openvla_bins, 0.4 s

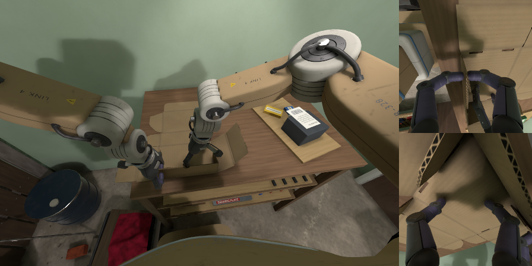R -19 90 603, -16 54 83, -61 60 -51, 76, tips 0 -47 146, 0 45 147. L -129 141 533, 12 50 86, -14 -85 51, 4, tips 0 10 125, 0 -10 124. Base. Head -9 50. Camera 541, 0 -64 -77

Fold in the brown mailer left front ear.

128 128 128 128 128 128 153 128 128 128 128 128 128 137 131 127 128 125 123 0 128 128 129 128 125 132 128 128 128 128 128
